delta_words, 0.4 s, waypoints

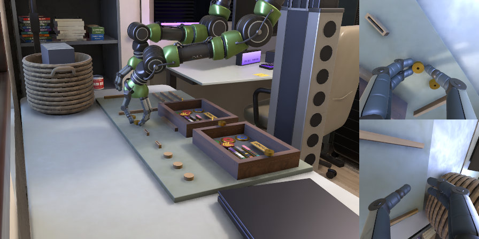R -217 363 1396, -48 84 -24, -69 -53 -49, 34, tips 0 -26 145, 12 25 147, -12 24 147. L -146 424 1194, 0 100 0, -93 0 36, 22, tips 0 20 145, 12 -20 146, -12 -19 146. Base. Camera 1196, 1 33 94, 100 -2 0

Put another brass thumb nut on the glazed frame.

R tipaway 0 close 1t500500500i500500500m500500500 L right 0 close 5t500499500i500505500m500501500 B500500500
